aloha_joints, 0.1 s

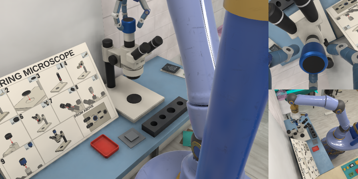R joints 3 24 -8 65 4 89 -57, 556 -68 335, 3 1 -100, 69 72 3, 56, tips 0 -36 146, 31 18 146, -31 18 146. Torso joints 472. Base. Camera -187 339 678, 70 -40 -59, -51 -86 -2
[0.056, 0.423, -0.142, 1.134, 0.078, 1.560, -0.996, 0.39, 0.000, -0.036, 0.146, 0.031, 0.018, 0.146, -0.031, 0.018, 0.146, 0.472, 0.000, 0.000, 0.000]

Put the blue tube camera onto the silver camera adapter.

[0.057, 0.424, -0.142, 1.134, 0.079, 1.561, -0.996, 0.44, 0.000, -0.040, 0.147, 0.035, 0.019, 0.146, -0.034, 0.020, 0.147, 0.472, 0.000, 0.000, 0.000]
